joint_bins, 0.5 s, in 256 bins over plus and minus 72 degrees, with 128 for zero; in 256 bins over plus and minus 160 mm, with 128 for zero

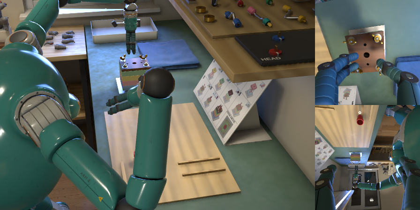R joints 41 66 39 128 131 -102 -105, 302 -243 332, 8 76 -64, -100 10 -1, 126, tips 0 -75 146, 12 74 147, -12 74 147. L joints 125 84 -109 74 -63 83 77, 545 434 188, -3 -7 -100, 41 91 -7, 37, tips 0 27 145, 12 -26 147, -12 -26 147. Torso joints 418. Base. Camera -23 -1096 877, 35 78 -52, 91 -42 0

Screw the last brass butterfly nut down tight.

128 128 128 128 128 128 128 255 128 128 128 128 128 128 128 128 128 136 139 118 136 128 121 210 74 128 128 128 128 128 128 128 128 128 127 128 128 128
